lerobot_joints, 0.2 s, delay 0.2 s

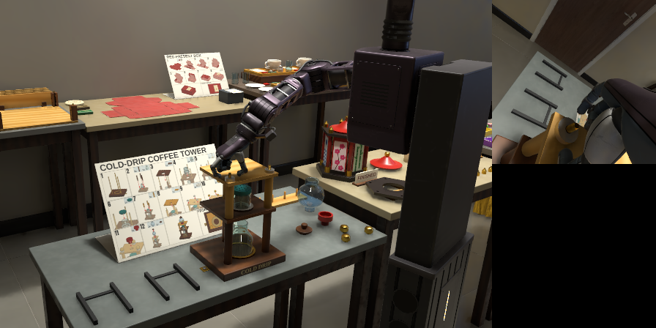R joints 81 8 -104 103 51 -48 48, 402 171 286, 0 0 -100, 45 89 0, 30, tips 11 9 91, 13 67 91, 5 37 58, -9 35 50, -18 33 45. Torso joints 791. Base. Camera -463 1128 777, 61 -72 -33, -76 -65 3
{"j1.pos": 81.4, "j2.pos": 7.8, "j3.pos": -104.3, "j4.pos": 103.1, "j5.pos": 50.7, "j6.pos": -48.5, "j7.pos": 47.8, "grip.pos": 37, "thumb_x.pos": 11.4, "thumb_y.pos": 9.4, "thumb_z.pos": 91.0, "index_x.pos": 13.1, "index_y.pos": 67.0, "index_z.pos": 91.0, "middle_x.pos": 5.2, "middle_y.pos": 37.1, "middle_z.pos": 57.9, "ring_x.pos": -8.7, "ring_y.pos": 34.7, "ring_z.pos": 50.4, "little_x.pos": -18.3, "little_y.pos": 33.5, "little_z.pos": 45.4, "t1.pos": 791.2, "forward.pos": 0.0, "left.pos": 0.0, "turn_left.pos": 0.0}

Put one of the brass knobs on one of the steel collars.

{"j1.pos": 83.7, "j2.pos": 8.1, "j3.pos": -102.7, "j4.pos": 104.7, "j5.pos": 53.6, "j6.pos": -50.0, "j7.pos": 47.4, "grip.pos": 32, "thumb_x.pos": 13.6, "thumb_y.pos": 13.0, "thumb_z.pos": 90.4, "index_x.pos": 13.2, "index_y.pos": 66.5, "index_z.pos": 91.3, "middle_x.pos": 5.2, "middle_y.pos": 36.6, "middle_z.pos": 61.8, "ring_x.pos": -8.7, "ring_y.pos": 33.8, "ring_z.pos": 54.9, "little_x.pos": -17.4, "little_y.pos": 33.1, "little_z.pos": 50.0, "t1.pos": 791.2, "forward.pos": 0.0, "left.pos": 0.0, "turn_left.pos": 0.0}
